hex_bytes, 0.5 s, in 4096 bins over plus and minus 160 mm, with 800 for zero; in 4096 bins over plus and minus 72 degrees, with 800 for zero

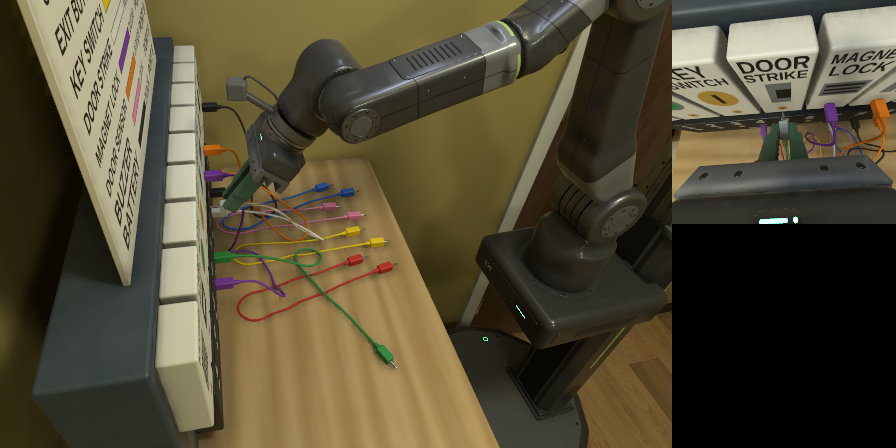R -119 447 524, -59 80 -13, -22 0 98, 13. Camera 643, 5 68 73, 100 -7 0

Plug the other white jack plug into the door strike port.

86A805847800800800FFF
